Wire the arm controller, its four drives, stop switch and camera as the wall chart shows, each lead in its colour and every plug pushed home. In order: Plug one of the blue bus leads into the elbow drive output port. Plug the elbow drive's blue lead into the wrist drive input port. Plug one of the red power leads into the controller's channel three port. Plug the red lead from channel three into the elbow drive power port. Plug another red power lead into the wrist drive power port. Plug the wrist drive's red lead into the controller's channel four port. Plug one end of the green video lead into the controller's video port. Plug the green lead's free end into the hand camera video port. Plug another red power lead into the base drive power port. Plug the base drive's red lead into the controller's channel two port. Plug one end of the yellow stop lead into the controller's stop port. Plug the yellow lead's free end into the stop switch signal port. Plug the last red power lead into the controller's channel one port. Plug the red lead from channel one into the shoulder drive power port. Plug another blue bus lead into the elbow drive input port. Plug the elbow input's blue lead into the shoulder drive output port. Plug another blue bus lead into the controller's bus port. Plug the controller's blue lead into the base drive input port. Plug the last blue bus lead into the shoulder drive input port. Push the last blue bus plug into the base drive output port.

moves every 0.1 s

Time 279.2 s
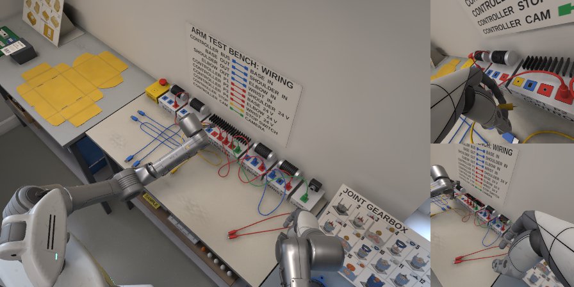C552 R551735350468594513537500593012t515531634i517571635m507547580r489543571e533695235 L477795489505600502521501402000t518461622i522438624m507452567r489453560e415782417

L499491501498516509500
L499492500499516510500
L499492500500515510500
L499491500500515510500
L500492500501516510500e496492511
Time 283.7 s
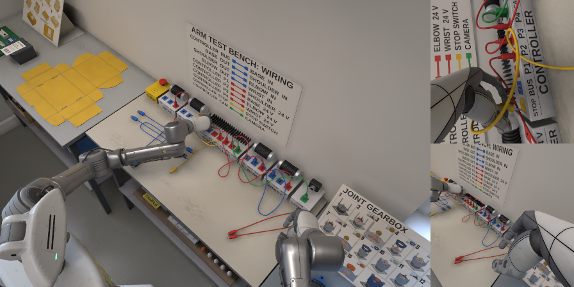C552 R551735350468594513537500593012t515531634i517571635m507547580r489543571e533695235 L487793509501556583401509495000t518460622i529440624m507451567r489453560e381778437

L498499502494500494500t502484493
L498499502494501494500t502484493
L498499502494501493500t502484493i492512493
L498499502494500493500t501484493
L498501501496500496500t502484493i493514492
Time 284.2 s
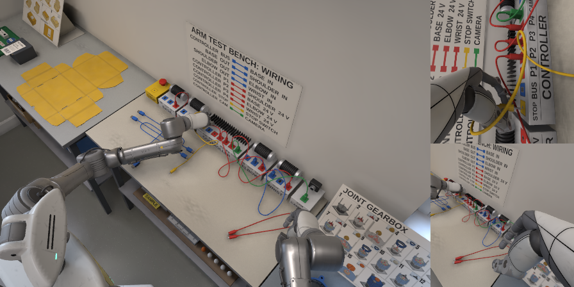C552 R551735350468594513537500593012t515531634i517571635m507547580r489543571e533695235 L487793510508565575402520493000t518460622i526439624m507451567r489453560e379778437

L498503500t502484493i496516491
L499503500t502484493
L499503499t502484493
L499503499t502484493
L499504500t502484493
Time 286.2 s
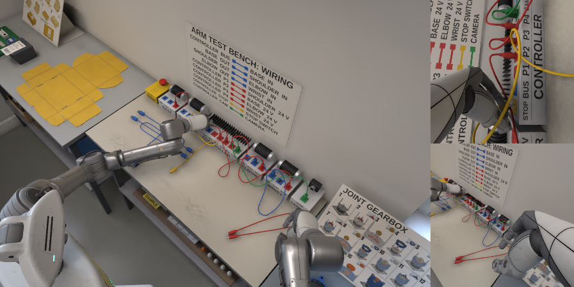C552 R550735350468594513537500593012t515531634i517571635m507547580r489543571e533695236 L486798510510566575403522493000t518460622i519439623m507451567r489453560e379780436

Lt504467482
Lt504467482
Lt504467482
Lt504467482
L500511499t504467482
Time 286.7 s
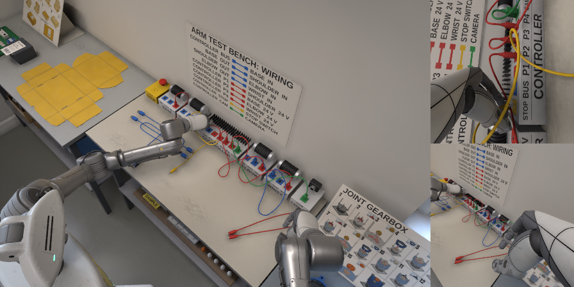C552 R550735350468594513537500593012t515531634i517571635m507547580r489543571e533695235 L486798510510566575403522493000t518460622i519439623m507451567r489453560e379780436

L499513499t504467482
L499513500t504467482
L499513500t504467482
L499512500t504468482
L498512501t504467482
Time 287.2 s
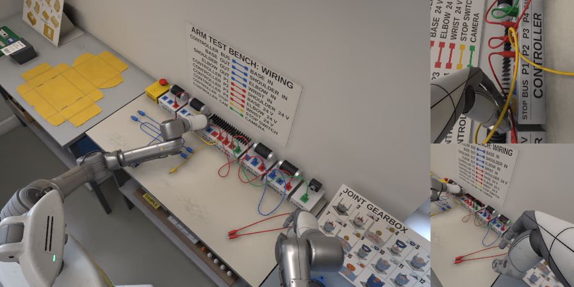C552 R550735350468594513537500593012t515531634i517571635m507547580r489543571e533695235 L486798511510566575403522493000t518460622i519439623m507451567r489453560e379780436

Lt504467482
Lt504467482
Lt504467482
Lt504467482
Lt504468482
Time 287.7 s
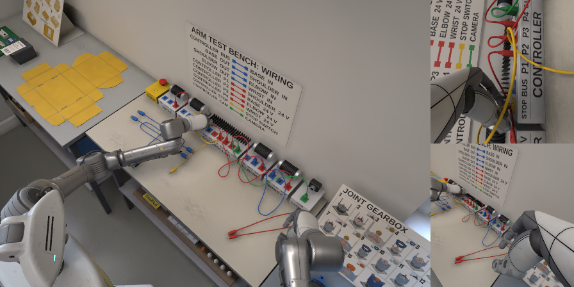C552 R551735350468594513537500593012t515531634i517571635m507547580r489543571e533695235 L486798511510566574403522493000t518460622i519439623m507451567r489453560e379780436

L498510498t504468482
L497510496t504468482
L497511495t504468482
L498511495t504468482
L500511494t504468482
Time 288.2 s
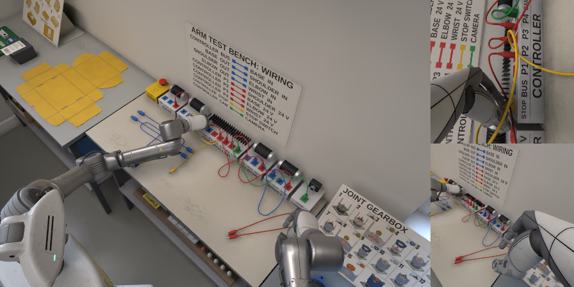C552 R550735350468594513537500593012t515531634i517571635m507547580r489543571e533695235 L486798510510566575403522493000t518459622i519439623m507451567r489453560e378781435

L501512495t504468482
L502512496t504468482
L504512497t504468482
L504512498t504468482
L504512499t504467482
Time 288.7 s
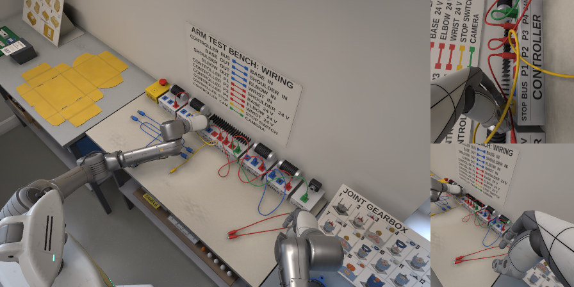C552 R550735350468594513537500593012t515531634i517571635m507547580r489543571e533695236 L486798510510566575403522493000t518460622i519439623m507451567r489453560e379781435

L503511500t504467482
L502511501t504467482
L501511501t504467482
L499510501t504467482
L497510500t504467482
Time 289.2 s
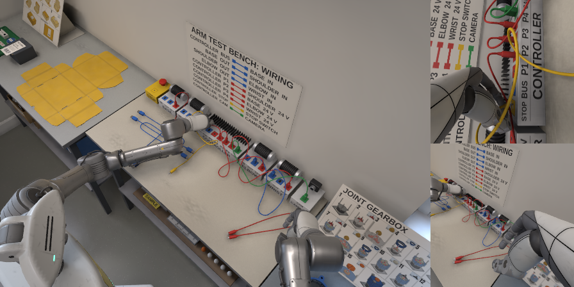C552 R550735350468594513537500593012t515531634i517571635m507547580r489543571e533695235 L487799511510566574403522493000t518460622i519439623m507451567r489453560e380780436

L496509499t504468482
L497509498t504468482
L499510497t504468482
L500510496t504468482
Lt504468482
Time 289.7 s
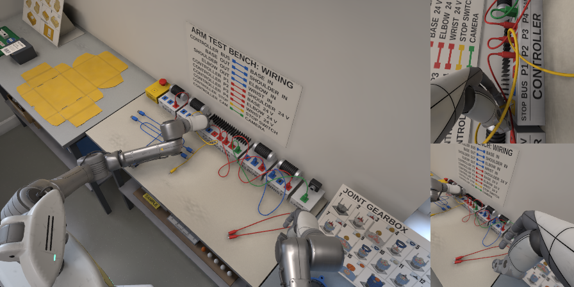C552 R550735350468594513537500593012t515531634i517571635m507547580r489543571e533695235 L487798510510566575403522493000t518460622i519439623m507451567r489453560e379781435

Lt504468482
Lt504468482
Lt504468482
L499509498t504468482
L499505499t504468482
L499500500500500500500t504468482
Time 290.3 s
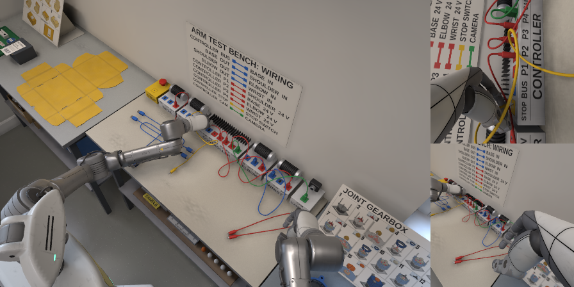C552 R551735350468594513537500593012t515531634i517571635m507547580r489543571e533695235 L487798510510566574403522493000t518459622i519439623m507451567r489453560e379781436

L499497500t504468482
L499496500t504468482
L498496500t504468482
Lt503472485i506527482
Lt503477489i505523486m500500498r500499499
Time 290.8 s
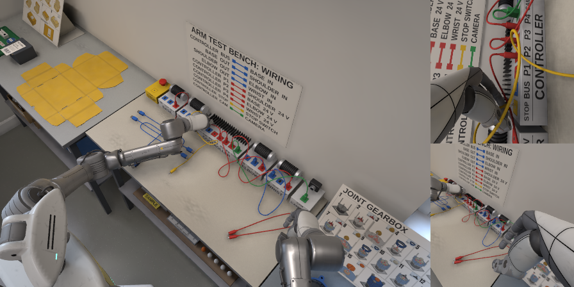C552 R551735350468594513537500593012t515531634i517571635m507547580r489543571e533695235 L487797510510566575403522493000t518460622i519439623m507451567r489453560e379780436

Lt502482492i504518490r500499498
Lt501484494i503516492m500500499r500500499
Lt501484493m500500501r500501500
Lt502484493
L499499499t502484493i501517491r500500501
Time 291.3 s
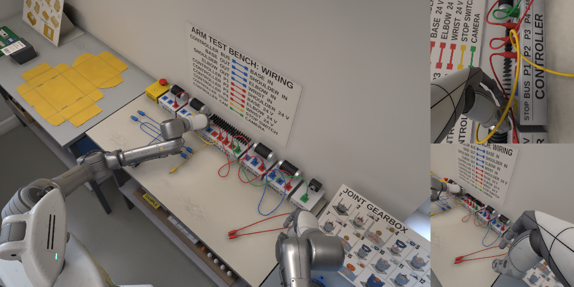C552 R551735350468594513537500593012t515531634i517571635m507547580r489543571e533695235 L486797510510566575403522493000t518460623i522439624m507451566r489453559e379780436

L499498497t502484493m500500501
L499495497t502484493
L499492499t502483493
L499490500t502483493
L499489500t502483493
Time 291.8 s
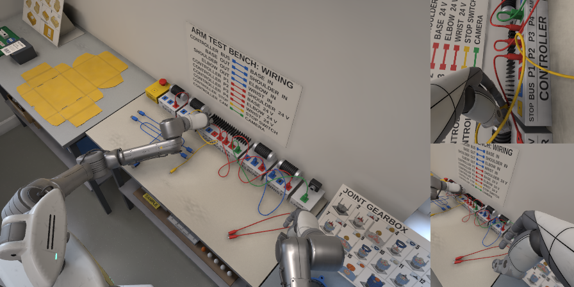C552 R551735350468594513537500593012t515531634i517571635m507547580r489543571e533695235 L487794510510566575403522493000t518460623i519439624m507451567r489453560e378779437

L499492500t502483492
Lt502483492
Lt502483492
Lt502483493
Lt502483493
L497496498t502483493
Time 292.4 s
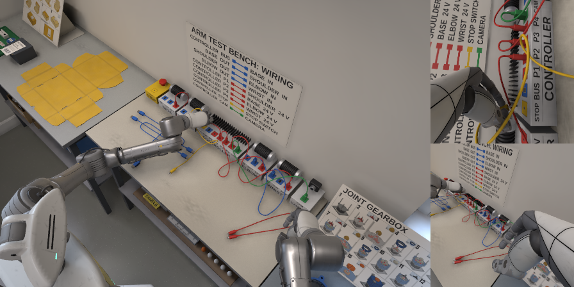C552 R551735350468594513537500593012t515531634i517571635m507547580r489543571e533695235 L487793510510566575403522493000t518460623i519439624m507451567r489453560e378778437

L496493496t502483492
L492492493t502483492
L488492489t502483492
L485492486t502483493
L484493484t502481491i504519489
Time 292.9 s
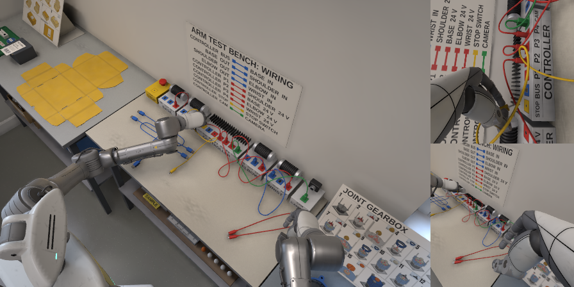C552 R551735350468594513537500593012t515531634i517571635m507547580r489543571e533695235 L482789505510566575403522493000t518460623i519439624m507451567r489453560e373779437

L485496485499499501500t503477489i505522486
L488497488t503474487i505525484
L492498493500500500500t504471484i507528481
Lt504473486i506526483
Lt502478489i504521487m500500499r500500499
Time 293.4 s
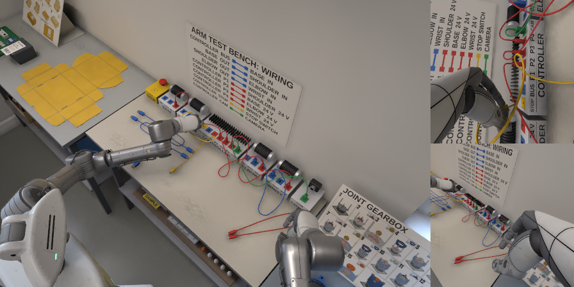C552 R551735350468594513537500593012t515531634i517571635m507547580r489543571e533695235 L477787500509566575403522493000t518460623i519439624m507451567r489453560e367781437

Lt502482492i504517490
L499499499t502482492
Lt502482492r500500501
Lt502482492m500500501
Lt502482492
L497496498t502482492
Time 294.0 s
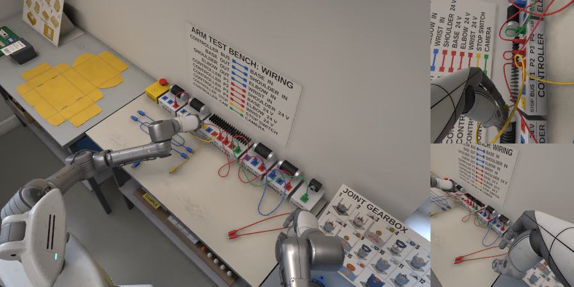C552 R551735350468594513537500593012t515531634i517571635m507547580r489543571e533695235 L477787499509566574403522493000t518460623i519439624m507451567r489453560e367781437

L495490494t502482492
L494485488498498500500t502482492e498494505
L494483481494496500500t502482492
L496485475490493500500t502480491i504519489
L498489471487490500500t503476488i505522486
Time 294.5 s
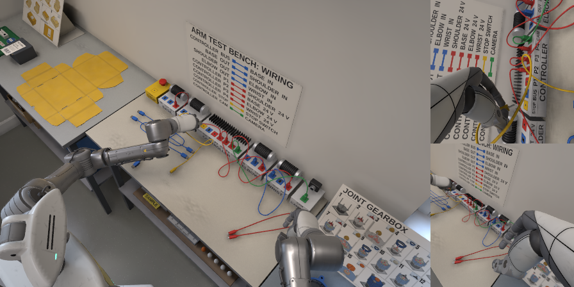C552 R551735350468594513537500593012t515531634i517571635m507547580r489543571e533695235 L475782493506570571403521487000t518460623i519439624m507451567r489453560e367779438

L501494471486489500500t503473486i505525483
L502498472486489500500t504470484i507528481
L503501473485489499500t504467481i507530477
L503502475485489498500t505466480i508532476
L503503477486489497500t505466480
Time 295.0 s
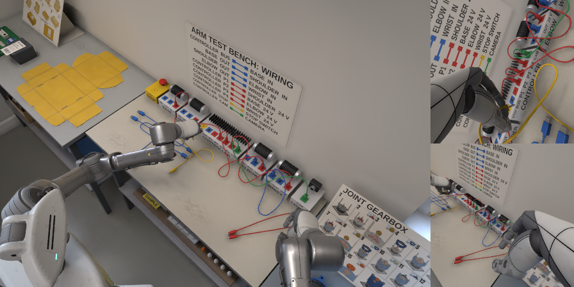C552 R551735350468594513537500593012t515531634i517571635m507547580r489543571e533695235 L475781476495588547409516461000t518460623i519439624m507451567r489453560e379782434

L503504478486488497500t505466479i508532475
L503505479486488496500t504469482i507530478
L503506479487489495500t505466480i508532476
L502506479487489495500t504469482i507529478
L502507480487489494500t503474486i505525483m500500499r500500499
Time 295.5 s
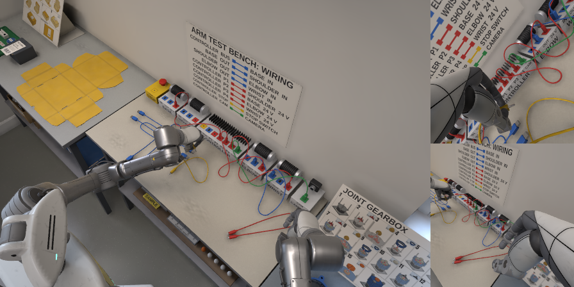C552 R551735350468594513537500593012t515531634i517571635m507547580r489543571e533695235 L477785463496598522421510439000t518460623i519439624m507451567r489453560e388788427

L502509481488489493500t502479490i504521488m500500498
L501511480488489493500t502483492i503517490m500500499
L501513480488489492500t502483492
L501514481489490491500t502483492m500500501r500500501
L501518481490490491500t502482492
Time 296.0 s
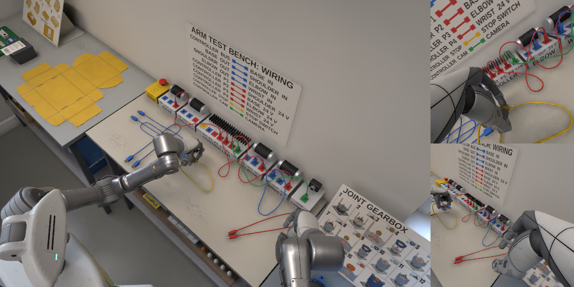C552 R551735350468594513537500593012t515531634i517571635m507547580r489543571e533695235 L479792451509600499437505423000t518460623i521439624m507451566r489453559e392797415

L501521482490489491500t502482492
L500525484490489490500t502482492m500500501e488517479
L500529486491490490500t502482492e479515484
L499530489494493493500t502481492i501518490e482513483
L499528493497496496500t502482492i501517490e488511484
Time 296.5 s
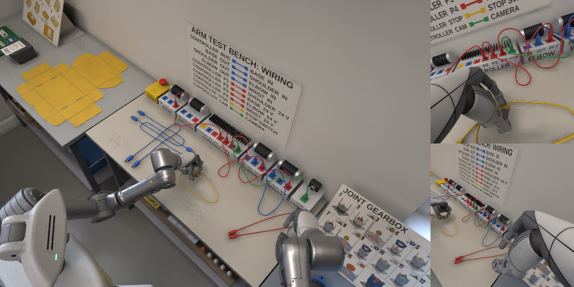C552 R551735350468594513537500593012t515531634i517571635m507547580r489543571e533695235 L481806442526595485452500412000t518460623i521439624m507451568r489453560e385806403

L500522496t502482492
L499515498t503482492
L498509499t503482492
L498503500
Lt503480490i501519489
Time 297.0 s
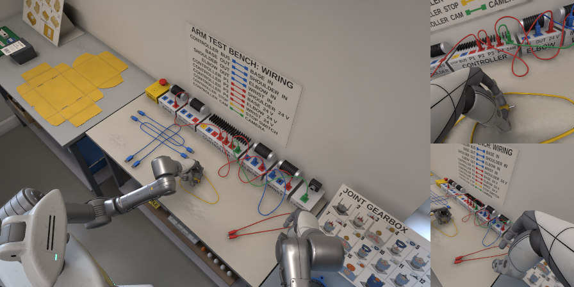C552 R551735350468594513537500593012t515531634i517571635m507547580r489543571e533695235 L481814441528595485454500411000t518460623i522440624m507451568r489453560e382809399

Lt504476488i502522486
Lt504472485i503526483
Lt504476488i503522486
Lt501491497i501509496
Lt500501500i501500500
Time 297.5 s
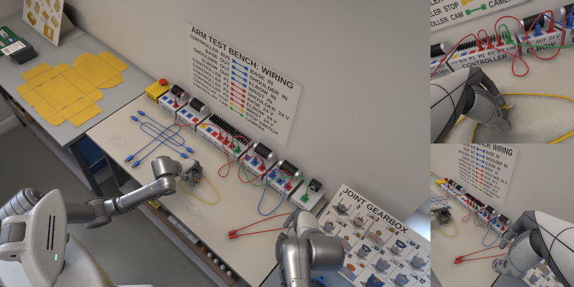C552 R551735350468594513537500593012t515531634i517571635m507547580r489543571e533695235 L481814441528595485454500411000t518460623i520439624m507451568r489453560e382809399

Li501499500
Lt500501500
Li500499500
Lt500502500i500497500
Lt499506499i499493499m500501503r500501503
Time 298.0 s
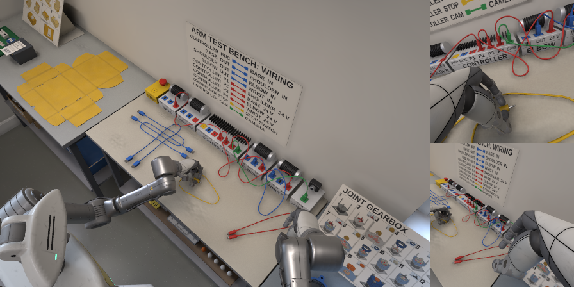C552 R551735350468594513537500593012t515531634i517571635m507547580r489543571e533695235 L481814441528595485454500411003t517463623i520437624m507451568r489453560e382809399

Lt499509499i498491499m500501506r500503506
Lm500500506r500503507
Lt499503500m500500507r500502507
Li499499500m500501506
Li499500500m499501505r500500503
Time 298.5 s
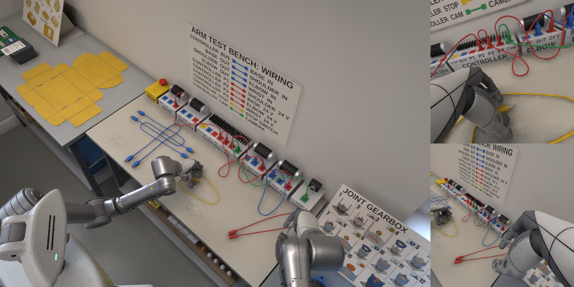C552 R551735350468594513537500593012t515531634i517571635m507547580r489543571e533695235 L481814441528595485454500411015t516471622i518428623m507452578r489457570e382809399

hold
Lm500500501
hold
L499498500
L497491501
L494483502
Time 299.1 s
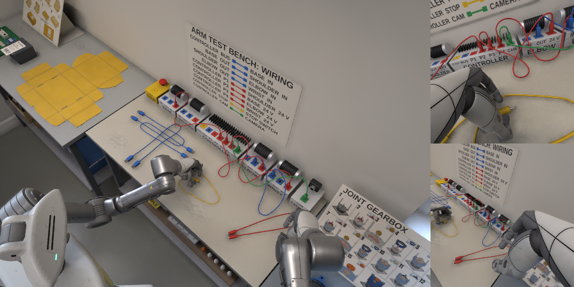C552 R551735350468594513537500593012t515531634i517571635m507547580r489543571e533695235 L481812441528595485454500411014t516471623i518428623m507453580r489456571e382808399

L488481506
L482482509
L481488509
L483493508
L489496505
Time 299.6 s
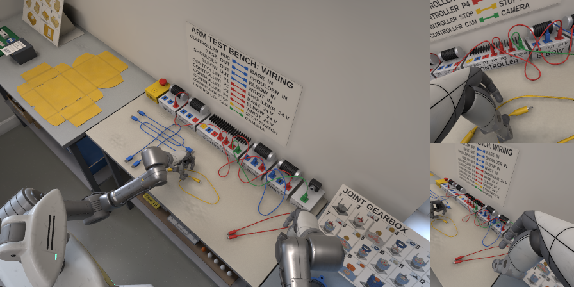C552 R551735350468594513537500593012t515531634i517571635m507547580r489543571e533695235 L472805446528595485454500411014t516471623i518428623m507453580r489456571e379807403

hold
hold
hold
L498500501497502494500t500498500i500501500
L496500502494505489500t500497499i500502499
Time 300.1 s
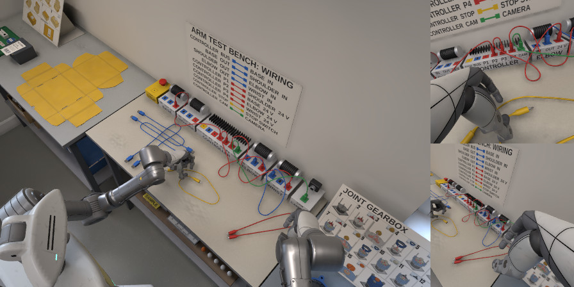C552 R551735350468594513537500593012t515531634i517571635m507547580r489543571e533695235 L472805446533593481451500413013t516470623i518428623m507453580r489456571e378808403

L494500503494505489500t501493498i501507498m500500498r500500498
L494499504495503490500t500499500i500500501m500500501r500500501
L496499503497502494500t500496499i500503499m500500499r501500500
Lt500502501i500498501m500500501r500500501
hold
Li500499501
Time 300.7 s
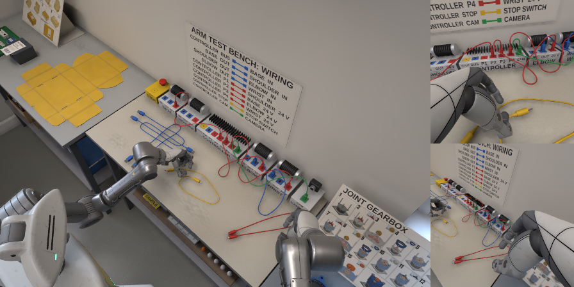C552 R551735350468594513537500593012t515531634i517571635m507547580r489543571e533695235 L471805447542587474447500415009t517467622i518430623m507453580r489456571e372809401

L500500499
L505503496t500501500
L510507493
L514511492499501500500
L515513491
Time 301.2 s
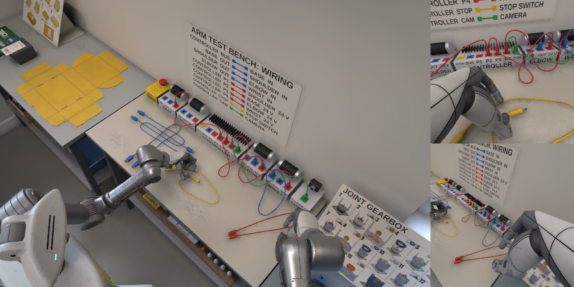C552 R551735350468594513537500593012t515531634i517571635m507547580r489543571e533695235 L476808444541587473447499415011t517468622i518430624m507453580r489456571e375810399

L511514493
L507513495
L504511497
L501508498
L499504499
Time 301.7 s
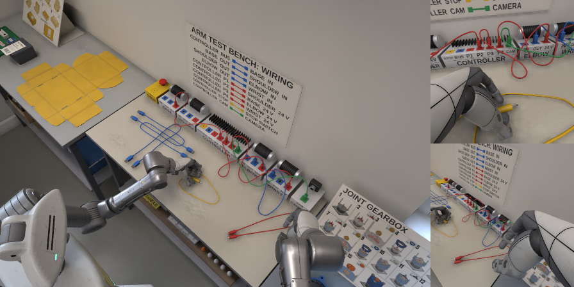C552 R551735350468594513537500593012t515531634i517571635m507547580r489543571e533695235 L480815442541587473446499416011t517468622i518430624m507453580r489456571e376811395

hold
hold
Lt501497500i500503500
Lt501495500i500505500
hold
Lt501496500i501505500
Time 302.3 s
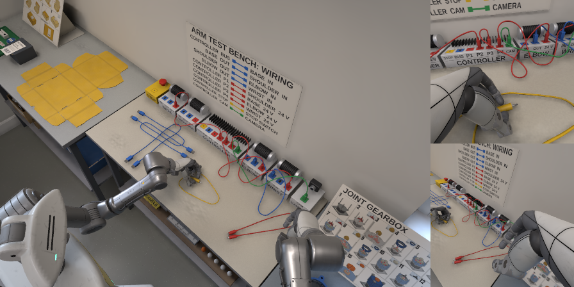C552 R551735350468594513537500593012t515531634i517571635m507547580r489543571e533695235 L480815442541587473446499416004t517464622i518434623m507453580r489456571e376811395

Lt501496500i501504500
Lt500496500i500504500
Lt500495498i500505497
L499499500t502483492i503517490m500500497r500500497
L499493500t503472486i506526482
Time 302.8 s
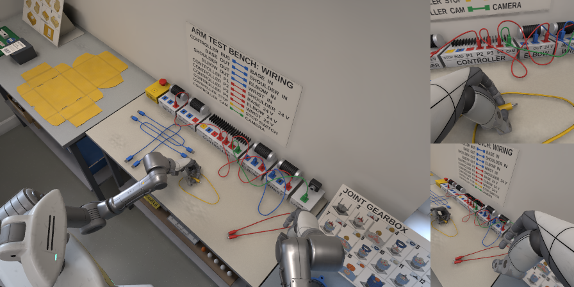C552 R551735350468594513537500593012t515531634i517571635m507547580r489543571e533695235 L480815442541587473446499416000t518461621i519438623m507453579r489456570e376811395

L499483501t502476489i505522486m500500496r500500497
L499474502501502501500t501482493i503517491m500500497r500500497
L499469503502504503500t500487495i502512494m500500497r500500497
L499466505505507507500t501487495m500500497r500499497
L500466507507511510500t501484493i502515492m500500497r500499497e513475541
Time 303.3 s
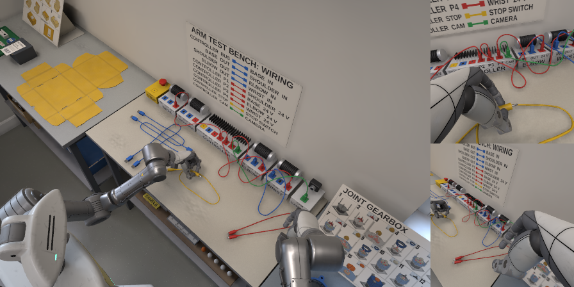C552 R551735350468594513537500593012t515531634i517571635m507547580r489543571e533695235 L480801443535590474442500419000t518461622i519439622m507453573r489456565e381806404

L500468509509513511500t502480491i504518489m500500497r500499497
L500472511509513511500t502477489i504521487m500500497r500499497
L500475512509513510500t503474487i504523484m500500497
L499477513510513509500t503471485i505525483m500499498r500499498
L499480514511513509500t503472485m500499498r500499499
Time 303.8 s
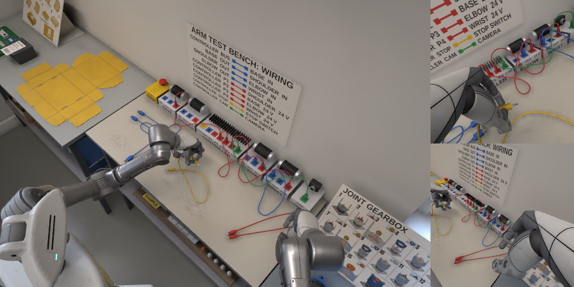C552 R551735350468594513537500593012t515531634i517571635m507547580r489543571e533695235 L479787450511598486424500435000t518460621i519439622m507453569r489454561e386791424

L499482515511513508500t502477489i504521488m500499498r500499498
L499485517511513507500t502482492i503516491m500499498r500499498
L498488517512513507500t501487495i502511495
L498490517512513506500t501485494i503513493r500499500
L498492518512513505500t501482492i503516491m500500501r500500501
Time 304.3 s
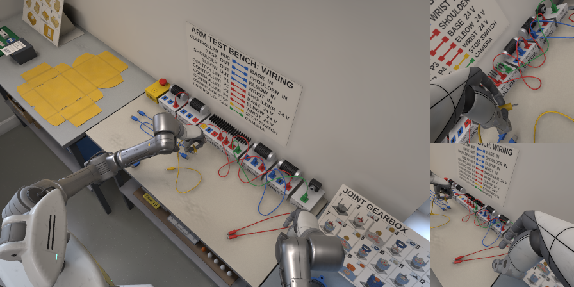C552 R551735350468594513537500593012t515531634i517571635m507547580r489543571e533695235 L479780460496600508410500456000t518460622i520439623m507451566r489453559e387779435

L497494518513512505500t502479490i503519488
L497495518513512504500t502476488i502522486
L497496518513513504500t503473486i503524484
L497498518513513503500t503476488i505521487
L496498519514513502500t503473485i505524484
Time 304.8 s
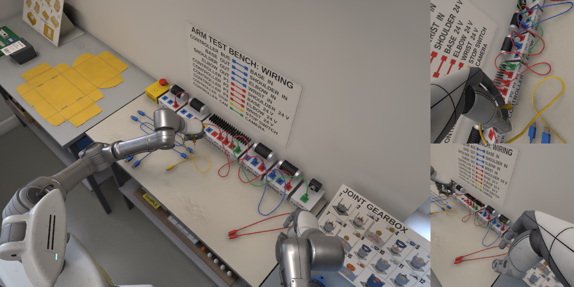C552 R551735350468594513537500593012t515531634i517571635m507547580r489543571e533695235 L478778471492594534402500479000t518460622i519439622m507451567r489453559e382773441

L496499519514513501500t504470484i506526482
L496500519514513501500t504470484
L495501520514512500500t504470484r500500501
L495502520514512499500t504470484
L495502520514513499500t504470484
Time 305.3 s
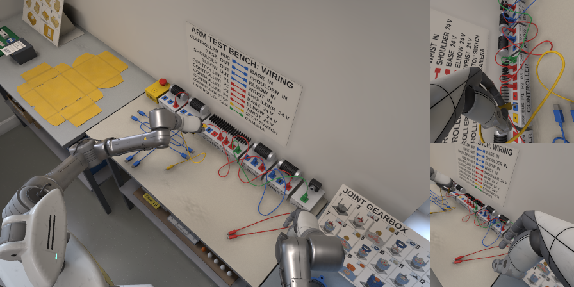C552 R551735350468594513537500593012t515531634i517571635m507547580r489543571e533695235 L477778483502581559400500504000t518460622i519439622m507451567r489453560e372770444

L495504521514513498500t504470484
L495507522513513497500t504470483
L496511521513513497500t504470483
L496517519514513496500t504470483
L497524513514513495500t504470483
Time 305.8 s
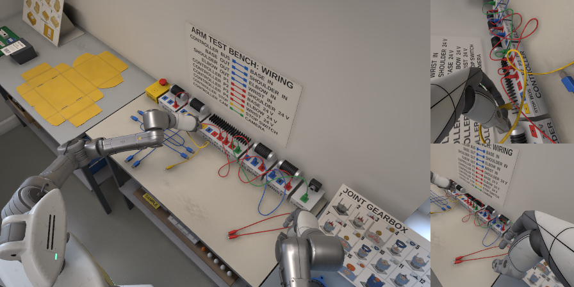C552 R551735350468594513537500593012t515531634i517571635m507547580r489543571e533695235 L476782495522563575404500528000t518460621i519439622m507451567r489453560e361771443

L499529507513513495500t504470483
L507527511511510495500t504469483i507528480
L515521518508507496500t504469483
L520511521504504498500t504469483
L519503521t504469483
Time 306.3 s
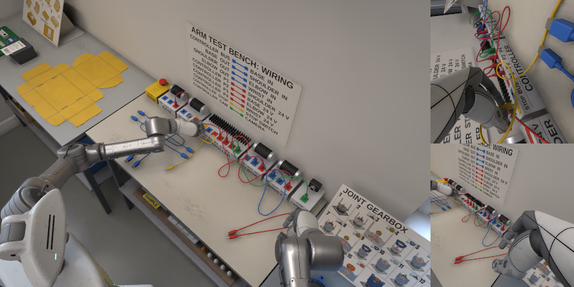C552 R551735351468594513537500593012t515531634i517571635m507547580r489543571e533695235 L483794504538547579410500544000t518460622i519439622m507451567r489453560e362774441

L516499516t504469483
L510498511t504469483
L502496503t504469483
L496497496t503471485i506527482
L495498496t503476488i505523486m500500499r500500499
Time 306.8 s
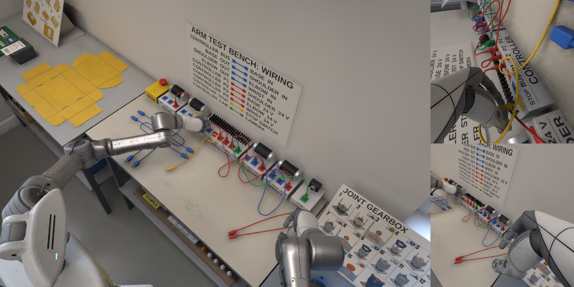C552 R551735350468594513537500593012t515531634i517571635m507547580r489543571e533695235 L487794508539547579410500544000t518460622i519439622m507451567r489453560e367771443

L497499498t502481491i504518490m500499498r500499498
Lt501485494i502514493
Lt501485494m500500501
L499499500t501485494r500501501
L500501501501500498500t501485494i503514493
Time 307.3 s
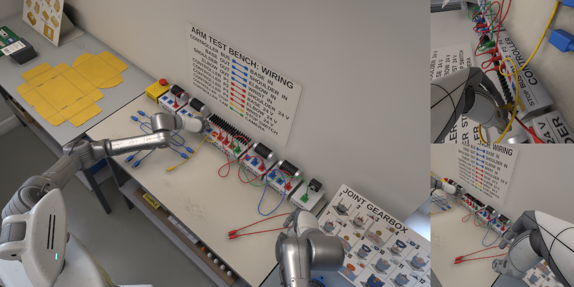C552 R551735350468594513537500593012t515531634i517571635m507547580r489543571e533695235 L487794508539547579410500544000t518460622i519439623m507451567r489453559e366771443

L501503502502500497500t501485494
Lt502485494
L500501500t502485494
L499501500t501485494
L499502500t501485494
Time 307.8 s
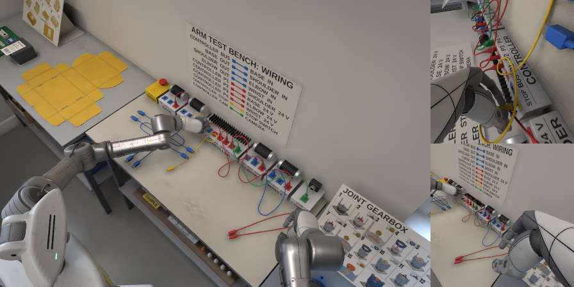C552 R551735350468594513537500593012t515531634i517571635m507547580r489543571e533695235 L487795509540545580410502544000t518460622i521439623m507451567r489453560e367773442

L499503499t501485494i501515493
L499505499t501485494
Lt501484493
Lt502480492i504518490
Lt503477489i505521487
